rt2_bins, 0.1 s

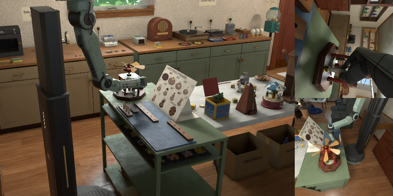R 575 343 903, 63 57 -53, -60 79 13, 0, tips 20 42 148, 22 69 150, 8 54 76, -13 52 68. Base. Camera -529 -1707 1772, 47 79 -38, 86 -51 1

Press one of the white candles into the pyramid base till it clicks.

0 128 128 127 128 128 128 255 128 128 128 128 128 128 128 128 128 128 128 128 128 128 128
